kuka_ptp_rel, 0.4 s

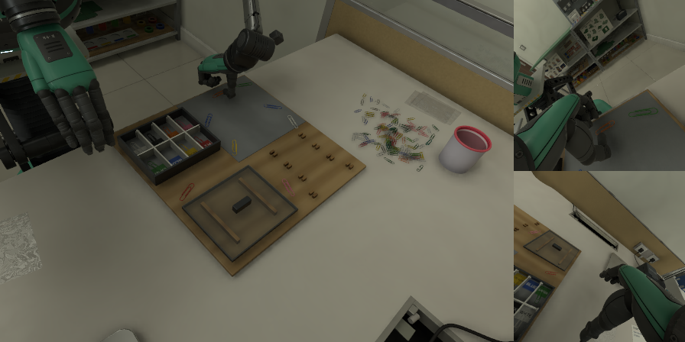R joints 115 28 -84 125 -112 97 -86, 430 9 207, 0 0 -100, 100 0 0, 96, tips 15 -12 123, 21 106 124, 4 106 125, -13 107 122, -28 104 102. L joints -38 95 31 118 107 -101 -142, 287 372 21, -4 -1 -100, 99 14 -4, 17, tips 17 -24 106, 17 -69 108, 7 -43 74, -10 -40 66, -22 -39 59. Torso joints 162. Camera 892 -104 609, -43 49 -75, 64 76 13

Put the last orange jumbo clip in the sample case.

L: PTP_REL {A1 -0.36, A2 0.02, A3 -0.39, A4 -0.35, A5 -0.50, A6 0.77, A7 -0.61}
L: GRIP(15.9)
L: SET_thumb({thumb_x -0.1, thumb_y -2.8, thumb_z 0.0})
L: SET_index({index_x 0.6, index_y 2.5, index_z 0.0})
